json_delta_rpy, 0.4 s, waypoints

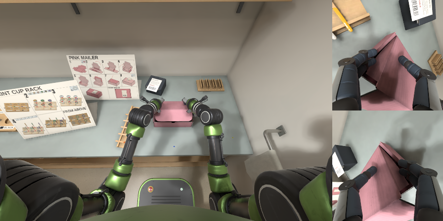R 547 -137 117, 50 5 -87, -62 -68 -39, 48, tips 0 -33 145, 12 31 146, -12 33 147. L 547 56 116, 50 -4 -86, 63 -67 40, 48, tips 0 33 145, 12 -31 147, -12 -33 147. Base. Head 0 58. Camera 100 0 800, 53 0 -85, 0 -100 0

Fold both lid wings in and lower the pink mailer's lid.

{"right": {"position": {"x": 0.3, "y": 0.0, "z": -0.9}, "rotation": {"roll": 0.0, "pitch": 0.0, "yaw": 0.4}, "grip": 0.33, "thumb": {"thumb_x": 0.0, "thumb_y": 1.8, "thumb_z": -0.4}, "index": {"index_x": 0.0, "index_y": -1.3, "index_z": 0.0}, "middle": {"middle_x": 0.0, "middle_y": -1.7, "middle_z": 0.2}}, "left": {"position": {"x": -0.6, "y": 2.1, "z": -0.9}, "rotation": {"roll": 0.0, "pitch": -3.4, "yaw": 0.0}, "grip": 0.26, "thumb": {"thumb_x": 0.0, "thumb_y": -1.6, "thumb_z": -0.2}, "middle": {"middle_x": 0.0, "middle_y": 4.5, "middle_z": -0.9}}, "base": {"forward": 0.0, "left": -0.1, "turn_left": 0.0}}
